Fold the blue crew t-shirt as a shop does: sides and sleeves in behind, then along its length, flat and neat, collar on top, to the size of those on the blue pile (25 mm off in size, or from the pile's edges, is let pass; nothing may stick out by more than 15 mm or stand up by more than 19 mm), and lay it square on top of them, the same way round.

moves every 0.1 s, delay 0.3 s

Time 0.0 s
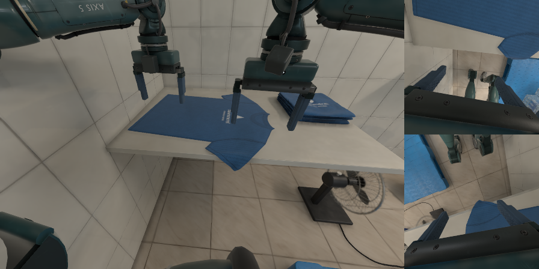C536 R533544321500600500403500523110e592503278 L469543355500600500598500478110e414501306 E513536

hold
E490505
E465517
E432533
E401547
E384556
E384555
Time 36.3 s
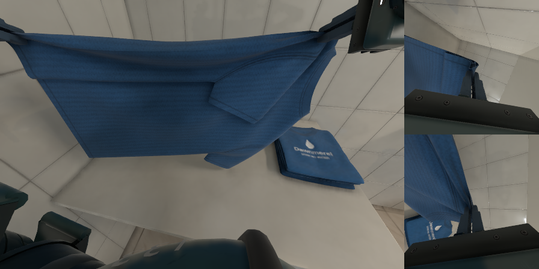C540 R562509341497543590498410543004e618505244 L410509335496543590498410543004e368538255 E518540

hold
hold
hold
hold
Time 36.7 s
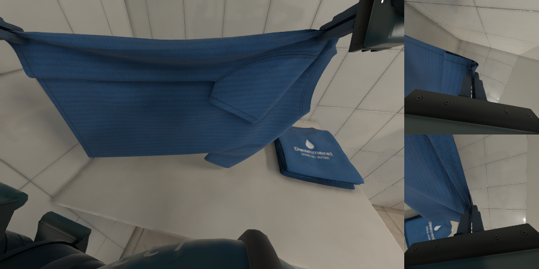C540 R562509341497543590498410543004e618504245 L410509335496543590498410543004e369538255 E518540

hold
hold
hold
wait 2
R501499497501499500500 L500500496501500500500
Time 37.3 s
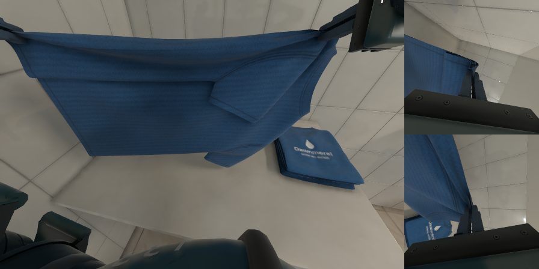C540 R562509341497543590498410543004e618505245 L410509335496543590498410543004e369538255 E518540

R501499493 L501500492
R501500490 L501500490
R500500489 L500500489
R501500490 L500500489
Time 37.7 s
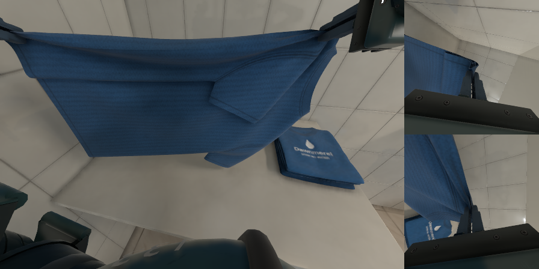C540 R562509340496542590498409542004e619505243 L410509334496542590498409542004e368538253 E518540

R501501489 L500500490
R501501490 L500501490
R501501491 L499501490
R501501492 L499501492
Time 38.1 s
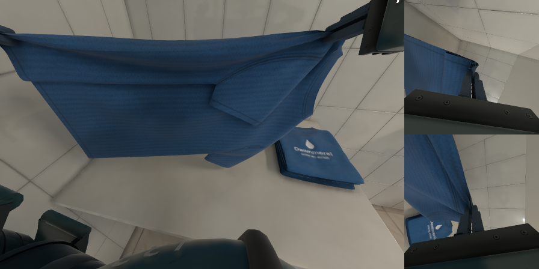C540 R562509336496542591498409542004e621506240 L411509329496542591498409542004e369539250 E518540

R501501493 L500502493
R501502494 L500502495
R501502496 L500502496
R501503499 L499503499
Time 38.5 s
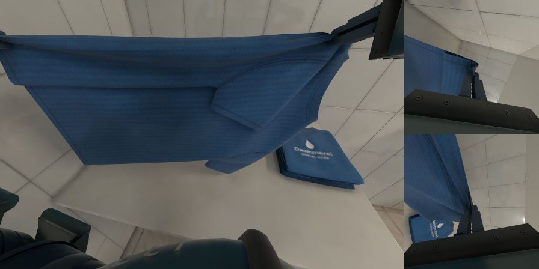C540 R563510332496542591498409542004e622507238 L411510325496542591498409542004e369540247 E518540

R500504502 L499504502
R500506506 L499506506
R500507509 L499507509
R500508512 L499507511
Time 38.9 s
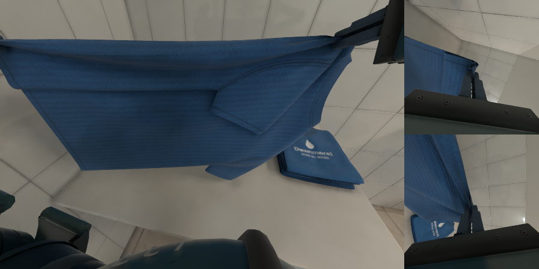C540 R563511331496542591498409542004e622507238 L410511324496542591498409542004e369541245 E518540

R500508514 L499507513
R500507516 L498507516
R500505519 L499506519
R499505522e494498512 L499505523
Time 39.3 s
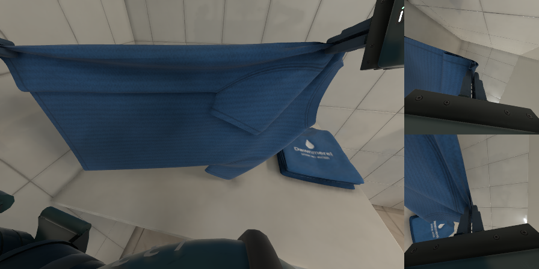C540 R563514335496542590498409542004e622508241 L410514328496542590498409542004e369541244 E518540

R499505525 L499505525
R499505525 L499506525
R499507524 L499508524
R499510523 L499510523
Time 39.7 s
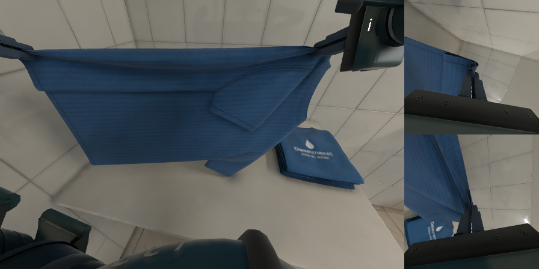C540 R563517344496542590498409542004e619508247 L409517337496543590498410543004e368539249 E518540

R499512522 L499512521
R499516521500500500500 L499515520
R499518520 L499518520500500500500
R499520519500500500500 L499521520
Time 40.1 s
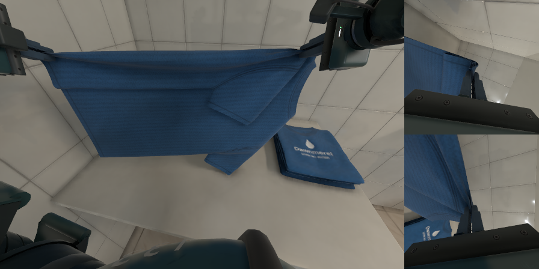C540 R562520355496543590498409542004e616509254 L409520348496542590498409542004e368538253 E518540

R499522519 L499523519499500500500
R499523519499500500500e494507513 L499523518
R499524519e494508513 L499523518e501502509
R499523518e494509513 L499523518499500500500
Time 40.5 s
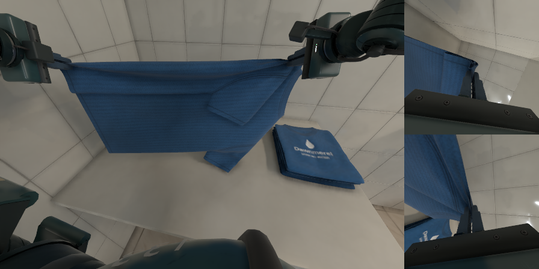C540 R562529364496543590498410543004e614513260 L409529357496543590498410543004e369537255 E518540

R499523518499500500500 L499523519
R500521519 L499522519
R500520519 L499520518500500500500
R499519519500500500500 L500519518499500500500
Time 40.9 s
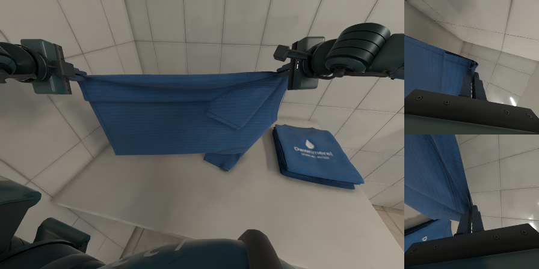C540 R561540372496545589498411545004e611517266 L408539365497545589498411545004e369537259 E518540

R499518518 L499518518
R499517518500500500500 L499517518
R499516518499500500500 L499516518500500500500
R499515518 L499517518499500500500
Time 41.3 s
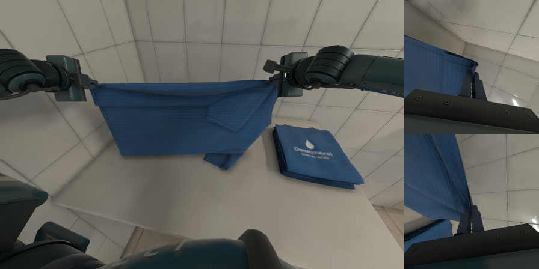C540 R561549381496546589498411546004e607522272 L408548374497546589498411546004e369537264 E518540

R499515517 L500516517
R499515517500500500500 L500515516
R500514516 L499514516500499500500
R500513515500500500500 L499513516499499500500
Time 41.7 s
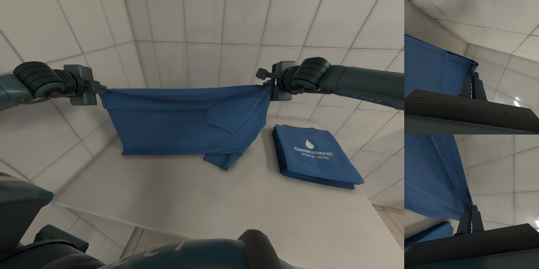C540 R560556389496547588498412547004e602526278 L408556382497547588498412547004e371538271 E518540

R499513515499500500500 L499513515499500500500
R499512515 L499513514
R500512514 L499512514500500500500
R500511513500500500500 L499510513
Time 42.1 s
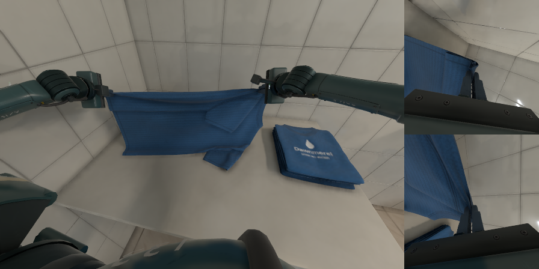C540 R560562396496548588498412548004e596530282 L407562389496548588498412548004e372540277 E518540

R500510512 L500510512499500500500
R499509511 L500509511
R499508511500500500500 L499509510
R500508510 L499508509
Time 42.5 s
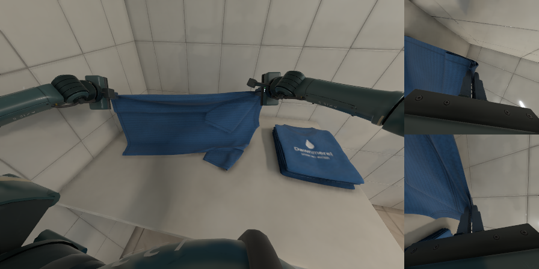C540 R560567402496549587498413549004e591533286 L407567395496549587498413549004e374541282 E518540

R500507509 L500507509
R500506508500500500500 L500506508
R500505506499500500500 L500505506499500500500
R500503503 L499503503
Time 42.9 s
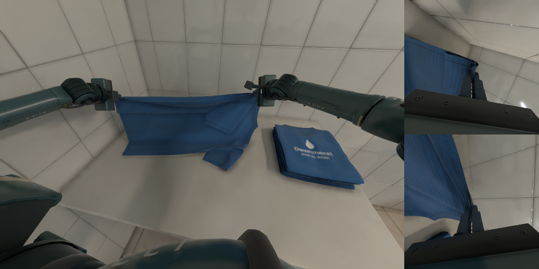C540 R560571406496549587498413549004e586537289 L407571400496549587498413549004e376543285 E518540

R500500501
hold
hold
hold
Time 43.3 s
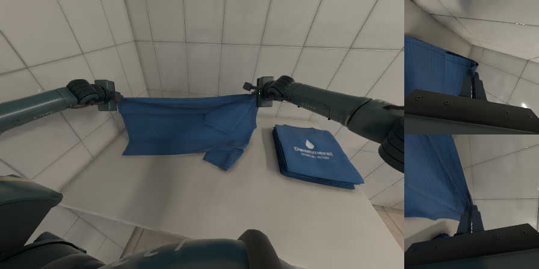C540 R560573409496550586498414550004e584538290 L407573402497550586498413550004e377543287 E518540

hold
hold
hold
hold
